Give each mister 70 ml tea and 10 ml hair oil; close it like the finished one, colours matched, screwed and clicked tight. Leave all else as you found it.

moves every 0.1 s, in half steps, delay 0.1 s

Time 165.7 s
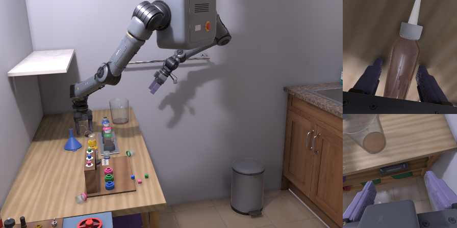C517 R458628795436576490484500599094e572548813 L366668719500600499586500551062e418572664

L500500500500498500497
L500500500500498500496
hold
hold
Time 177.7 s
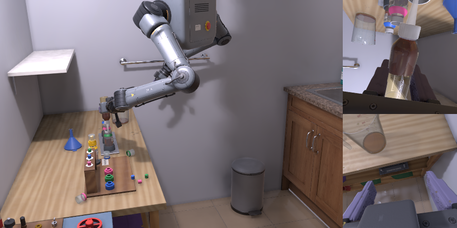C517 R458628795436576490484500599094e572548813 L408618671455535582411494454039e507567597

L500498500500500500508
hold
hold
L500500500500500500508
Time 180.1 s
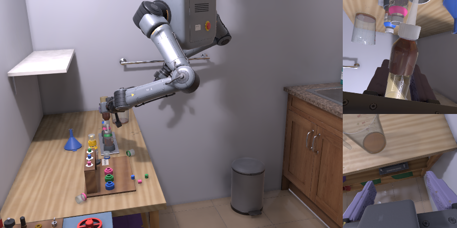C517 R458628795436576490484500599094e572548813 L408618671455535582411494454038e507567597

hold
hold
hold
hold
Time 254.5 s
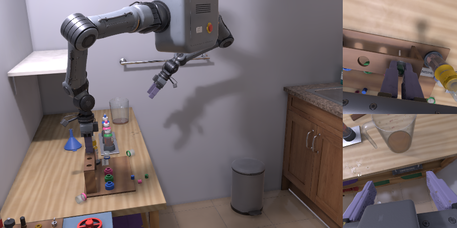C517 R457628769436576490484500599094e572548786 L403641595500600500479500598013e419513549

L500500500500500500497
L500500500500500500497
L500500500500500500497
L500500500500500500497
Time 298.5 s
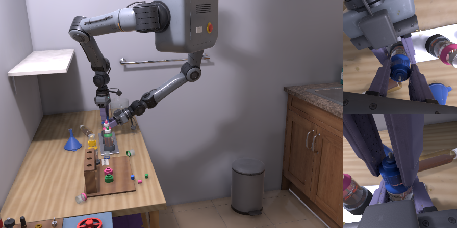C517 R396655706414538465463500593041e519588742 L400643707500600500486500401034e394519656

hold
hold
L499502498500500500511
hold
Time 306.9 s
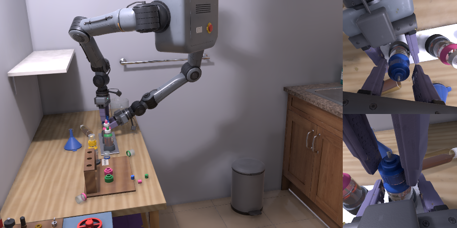C517 R396655706414537466463500593060e520588741 L399644707500600500487500401048e394519656

hold
hold
hold
hold
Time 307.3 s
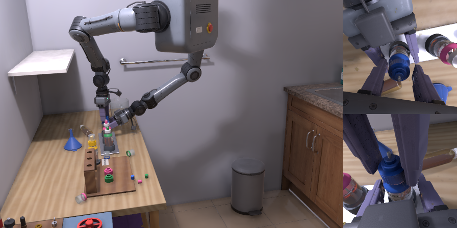C517 R396655706414537465463500593060e520588742 L399643707500600500486500401048e394519656

hold
hold
hold
hold
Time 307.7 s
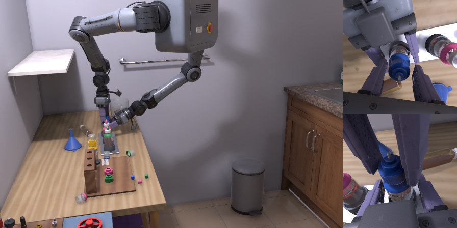C517 R396655706414537465463500593060e520588742 L399643707500600500486500401048e394519656

hold
hold
hold
hold
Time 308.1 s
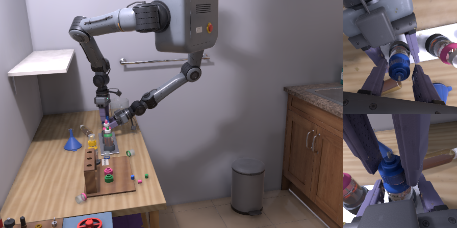C517 R396655706414537465463500593060e520588742 L399643707500600500486500401048e394519656

hold
hold
hold
hold
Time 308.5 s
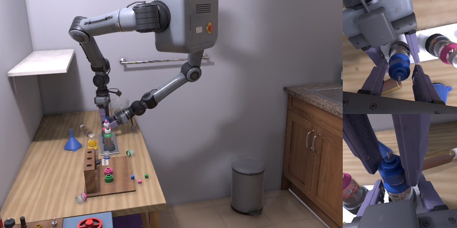C517 R396655706414537465463500593060e520588742 L399643707500600500486500401048e394519656

hold
hold
hold
hold
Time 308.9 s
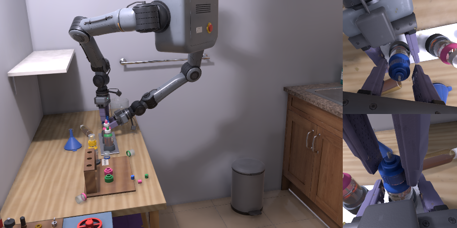C517 R396655706414537465463500593060e520588742 L399643707500600500486500401048e394519656

hold
hold
hold
hold
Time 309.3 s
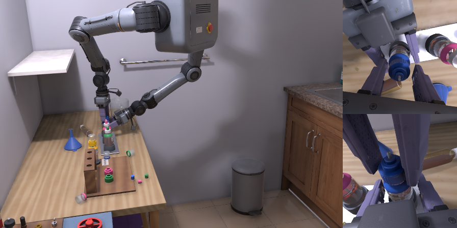C517 R396655706414537465463500593060e520588742 L399643707500600500486500401048e394519656

hold
hold
hold
hold
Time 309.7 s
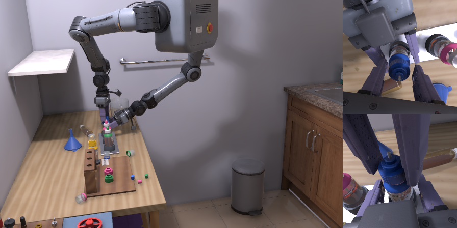C517 R396655706414537465463500593060e520588742 L399643707500600500486500401048e394519656

hold
hold
hold
hold
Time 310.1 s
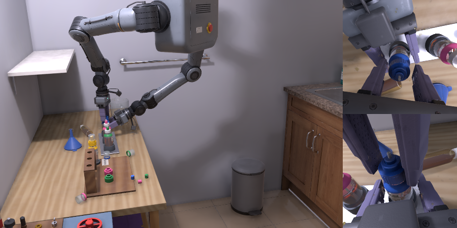C517 R396655706414537465463500593060e520588742 L399643707500600500486500401048e394519656

hold
hold
hold
hold
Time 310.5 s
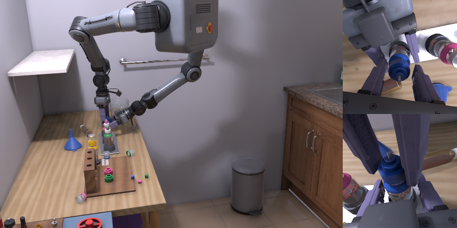C517 R396655706414537465463500593060e520588742 L399643707500600500486500401048e394519656

hold
hold
hold
hold
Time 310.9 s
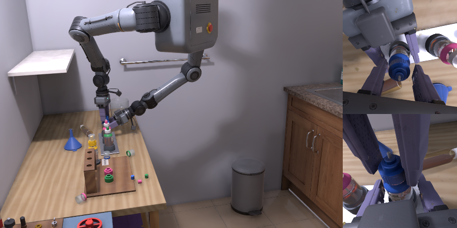C517 R396655706414537465463500593060e520588742 L399643707500600500486500401048e394519656

hold
hold
hold
R515490506 L500476500
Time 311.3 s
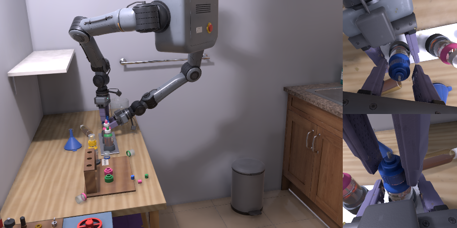C517 R396655706414537465463500593060e520588742 L399643707500600500486500401048e394519656

R533480514 L502450499500498500500
R549474521 L509442492501484502500
R558470522 L524448482500466500500
R574476513500492500500 L540470466499442498500
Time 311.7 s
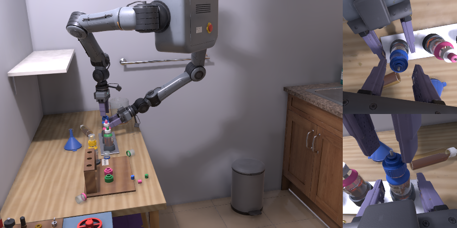C517 R404650709414537466463500593060e532588748 L401633706500600500495500400048e391512651

R580484499500482500500 L552492457500420500503
R570486465500468500500 L557506451500412500500
R548486434500458500500 L556506450500410500504
R503488425500464500500 L552504445499410498500
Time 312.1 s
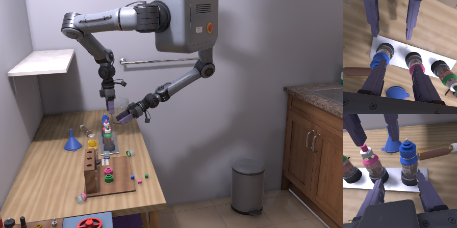C517 R420646705422538451447500585060e539584757 L412631696500600500552500415049e388517642

R469494428500474500500 L546504444499410498500e492524458
R460502445498484501500 L540506445498410501500
R470508467 L536506450498410501500
R488506486 L534506451500410500500
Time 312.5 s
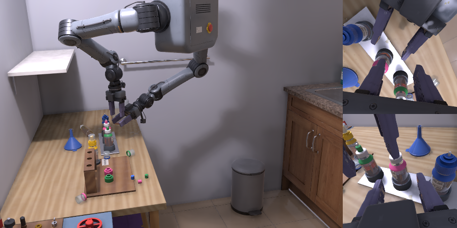C517 R416645692430537439434500575060e529585754 L421632685500600500591500459052e387522635

R495502496 L528504448500410500500
R498500501 L523504448500410500500
L521504444500410500500
L520506443499410498500e503516448
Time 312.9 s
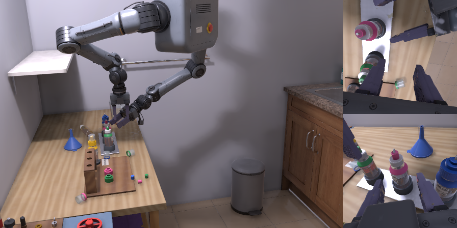C517 R414646691431537438433500575060e527586753 L428633673500600500594500535052e387529621

L519506444499410498500
L517504444500410500500
L517504444500410500500
L514504444500410500500
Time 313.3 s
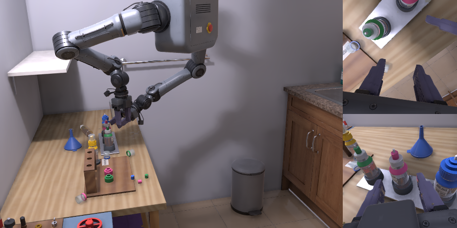C517 R414646691431537438433500575060e527586753 L432634661500600500557500582052e387532611

L511504443500412500500e513504438
L510506441500412500500
L508506440497410499500
L504504442499410498500
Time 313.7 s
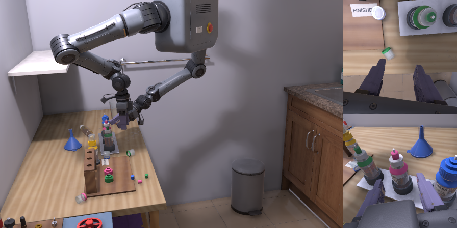C517 R414646691431537438433500575060e527586753 L434635649500600501493499600052e391534596

L504504442500412500500
L502504439498412501500e529486426
L500504440500410500500e534478426
L497504442500410500500e538476425
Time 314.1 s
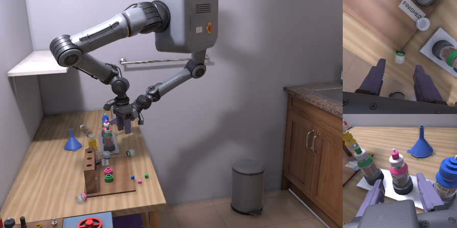C517 R414646691431537438433500575060e527585753 L435636634500600500425500566052e399531575

L496506440500412500500e540474429
L493504442500412500500
L487504441500412500500
L481504437500412500500
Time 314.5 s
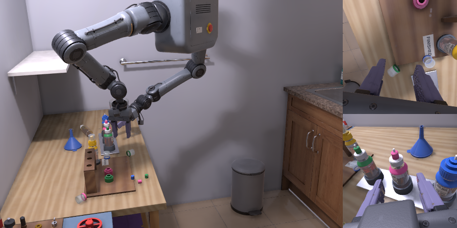C517 R414646691431537438433500575060e527586753 L434637621500600500400500503052e408524560

L476506433500412500500
L472504431500412500500
L469504433500412500500
L465506435500410500500
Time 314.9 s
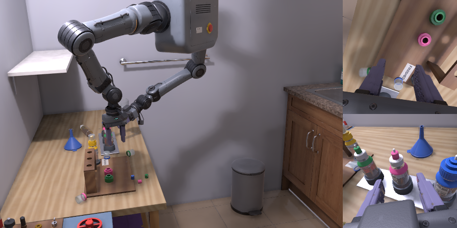C517 R414646691431537438433500575060e527586753 L429638608500600500416500446052e416517551

L468510440500416500500
L475526452500438500500
L483544470500462500500
L493550488500482500500
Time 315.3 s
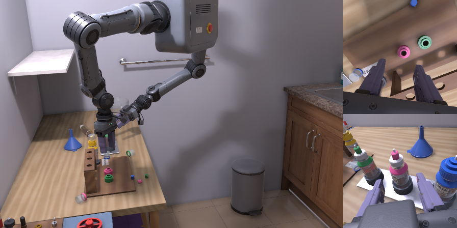C517 R414646690431537438433500575060e527586753 L422643594500600500464500407052e421513547

L498544497
L500526500
L500508500500500500500
L500500500
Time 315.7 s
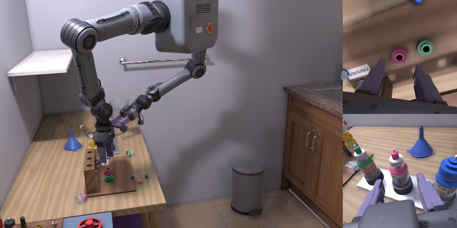C517 R414646691431537438433500575060e527586753 L421650593500600500469500405052e418517550

hold
hold
hold
hold
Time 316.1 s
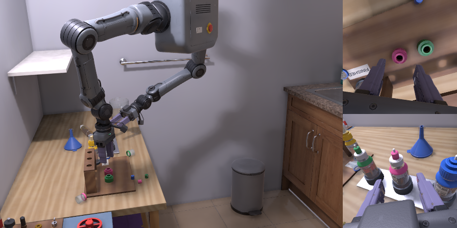C517 R414646691431537438433500575060e527586753 L421650593500600500469500405052e418517550

hold
hold
hold
L500520500
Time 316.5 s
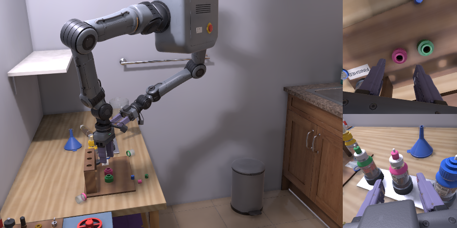C517 R414646691431537438433500575060e527586753 L421650593500600500469500405052e418517550

L500540500
L504552502e471534530
L503556501
L498550501
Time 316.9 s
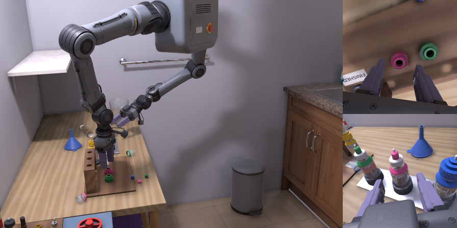C517 R414646691431537438433500575060e527586753 L422659593500600500469500405052e412525556

L502542499
L502522499
hold
L500500500
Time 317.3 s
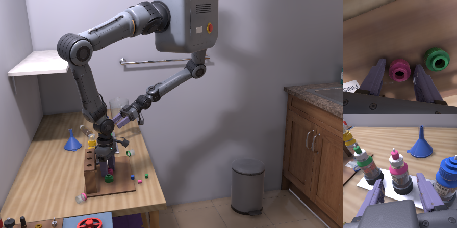C517 R414646691431537438433500575060e527586753 L422667593500600500469500405052e411529559

L500500500500500500460
L501500502500500500460
L500500500500500500460
L500500500500500500460
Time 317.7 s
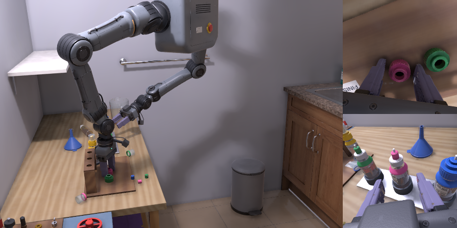C517 R414646691431537438433500575060e527586753 L422667593500600500469500405039e411529559

L500500500500500500465
hold
hold
hold
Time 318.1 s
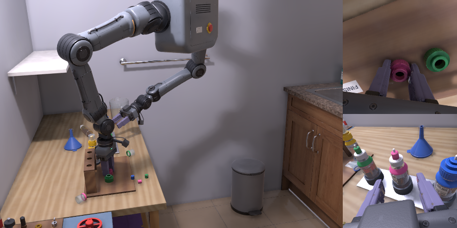C517 R414646691431537438433500575060e527586753 L422667593500600500469500405034e411529559

hold
hold
hold
hold
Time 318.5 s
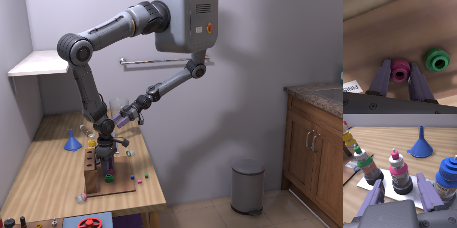C517 R414646691431537438433500575060e527586753 L422667593500600500469500405034e411529559

hold
hold
hold
hold
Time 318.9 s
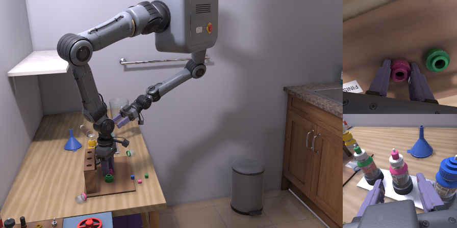C517 R414646691431537438433500575060e527586753 L422667593500600500469500405034e411529559

hold
hold
hold
hold
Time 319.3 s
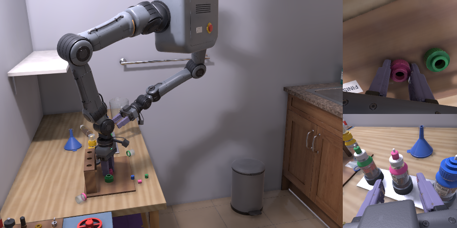C517 R414646691431537438433500575060e527586753 L422667593500600500469500405034e411529559

hold
hold
hold
hold
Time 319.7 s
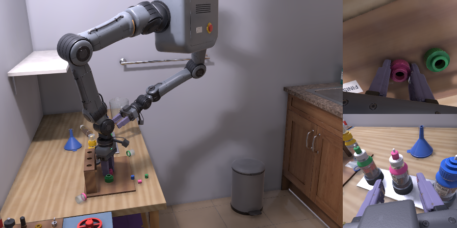C517 R414646691431537438433500575060e527586753 L422667593500600500469500405034e411529559

hold
hold
hold
hold
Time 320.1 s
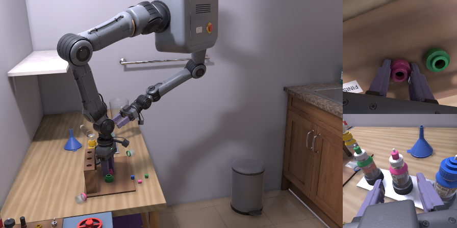C517 R414646691431537438433500575060e527586753 L422667593500600500469500405034e411529559

hold
hold
hold
hold
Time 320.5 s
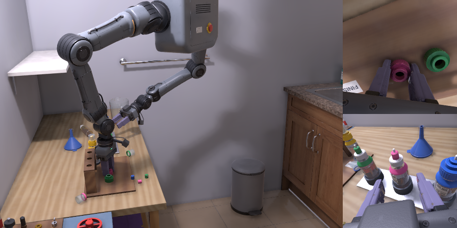C517 R414646691431537438433500575060e527586753 L422667593500600500469500405034e411529559

hold
hold
hold
hold
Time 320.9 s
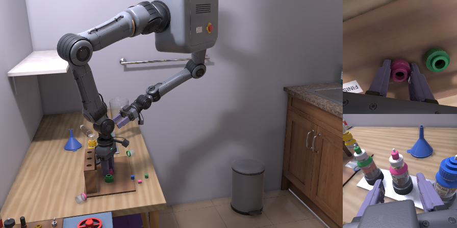C517 R414646691431537438433500575060e527586753 L422667593500600500469500405034e411529559

hold
hold
hold
hold
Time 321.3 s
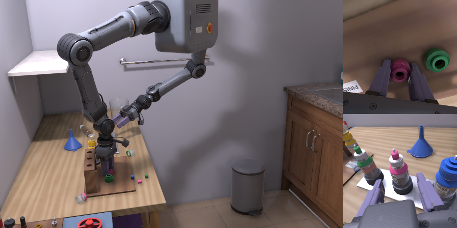C517 R414646691431537438433500575060e527586753 L422667593500600500469500405034e411529559

hold
hold
hold
hold
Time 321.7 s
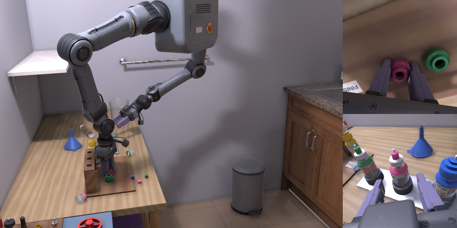C517 R414646691431537438433500575060e527586753 L422667593500600500469500405034e411529559

hold
hold
hold
hold
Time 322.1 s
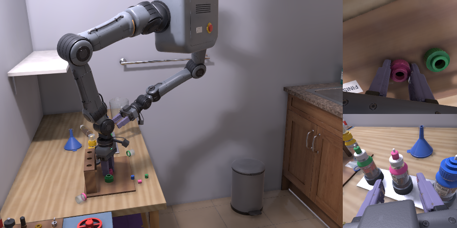C517 R414646691431537438433500575060e527586753 L422667593500600500469500405034e411529559

hold
hold
hold
hold
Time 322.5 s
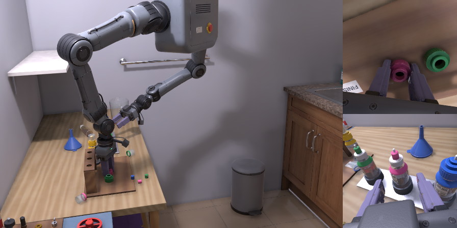C517 R414646691431537438433500575060e527586753 L422667593500600500469500405034e411529559

hold
hold
hold
hold
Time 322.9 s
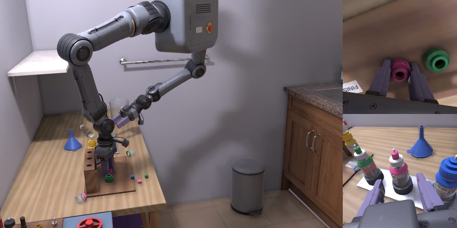C517 R414646691431537438433500575060e527586753 L422667593500600500469500405034e411529559

hold
hold
hold
hold
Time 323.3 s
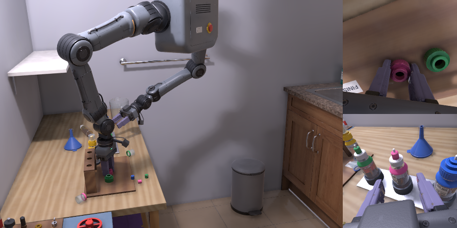C517 R414646691431537438433500575060e527586753 L422667593500600500469500405034e411529559

hold
hold
hold
hold
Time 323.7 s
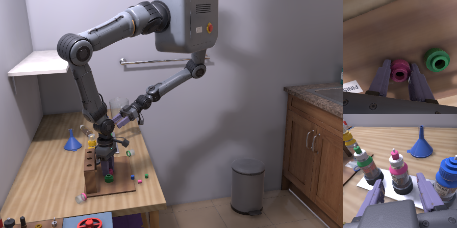C517 R414646691431537438433500575060e527586753 L422667593500600500469500405034e411529559

hold
hold
hold
hold
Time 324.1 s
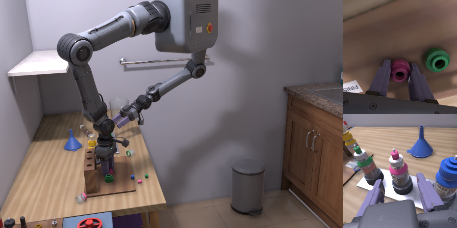C517 R414646691431537438433500575060e527586753 L422667593500600500469500405034e411529559

hold
L500496500
L500478500
L499456503
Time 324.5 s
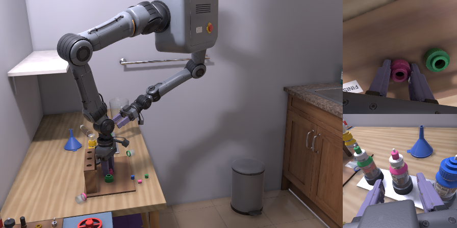C517 R414646691431537438433500575060e527586753 L422666593500600500469500405034e411527558

L496440514500504500500
L493432532500508500500
L489434557500512500500
L484442578500516500500
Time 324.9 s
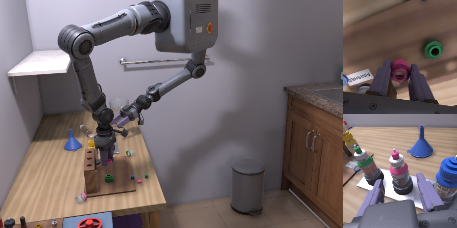C517 R414646690431537438433500575060e527586753 L421652598500600500465500406034e414520553

L483450588500520500500
L484456589500520500500
L483460592500520500500
L483464595500520500500e445518570
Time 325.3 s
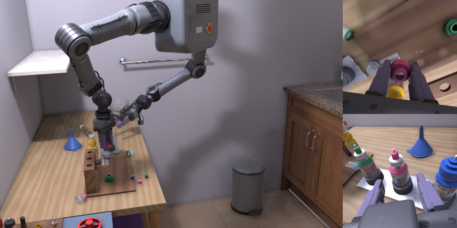C517 R414646691431537438434500575060e527586753 L417641617500600501452500412034e407523561

L483468595500522500500
L483470595498522501500
L483470595497520499500
L481470596499522498500
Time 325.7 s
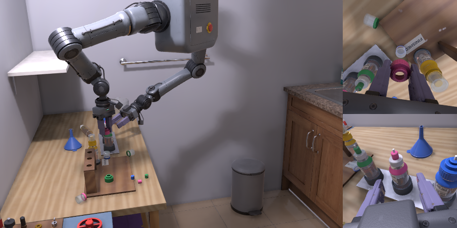C517 R414646690431537438433500575060e527585753 L414634639500600500438500422034e395527579

L481472596500522500500
L484472597500522500500
L484478597500522500500e472498592
L482484598500522500500e478498595
